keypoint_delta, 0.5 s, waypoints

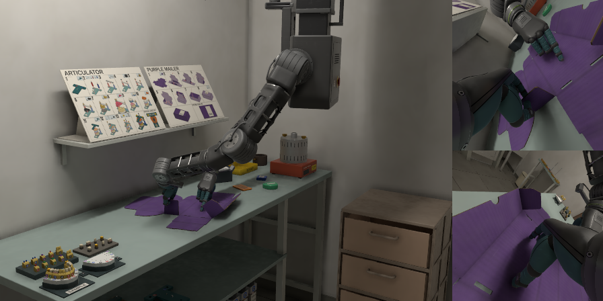R -86 657 2056, -17 98 4, -24 0 -97, 68, tips 16 -10 122, 15 102 125, 6 44 74, -10 40 66. L -237 627 1972, -23 96 18, -29 11 -95, 0, tips 17 -37 106, 19 -51 108, 7 -44 63, -10 -42 56. Base. Camera 671, 0 20 98, 100 0 0

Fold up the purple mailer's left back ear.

R507513501499498490507501518t503502500i504490503m500501500r500500500 L537489487483495504483496504t502490496i502508495m500499499r500499500
